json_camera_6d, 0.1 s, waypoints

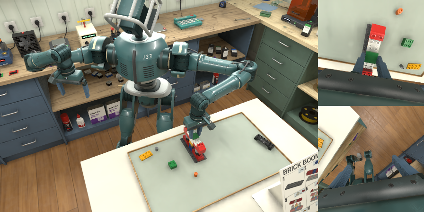R -385 -57 1054, 2 73 68, -98 -11 15, 110. L 169 135 1081, 2 73 68, -92 28 -27, 31. Base. Camera 958, -2 -73 -68
{"right": {"position": [-0.385, -0.057, 1.054], "rotation": [-0.184, 0.675, -0.715, -0.983, -0.113, 0.146], "gripper": 0.110}, "left": {"position": [0.169, 0.135, 1.081], "rotation": [0.390, 0.624, -0.677, -0.921, 0.277, -0.275], "gripper": 0.031}, "base": [0.000, 0.000, 0.000]}

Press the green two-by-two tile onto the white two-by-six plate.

{"right": {"position": [-0.385, -0.057, 1.054], "rotation": [-0.184, 0.675, -0.715, -0.983, -0.113, 0.147], "gripper": 0.110}, "left": {"position": [0.169, 0.135, 1.081], "rotation": [0.389, 0.622, -0.680, -0.921, 0.279, -0.271], "gripper": 0.022}, "base": [0.000, 0.000, 0.000]}
